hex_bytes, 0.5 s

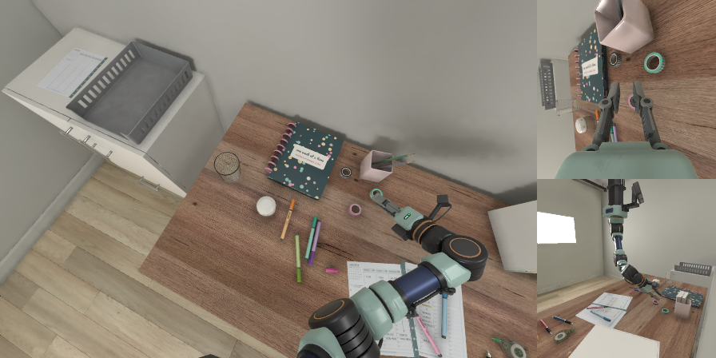R 343 630 172, -29 65 71, 67 66 -33, 21. Base. Camera 1465, 0 93 36, 100 0 0

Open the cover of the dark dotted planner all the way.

7FD7FE7FB800800800C6E7E5D5E7FA
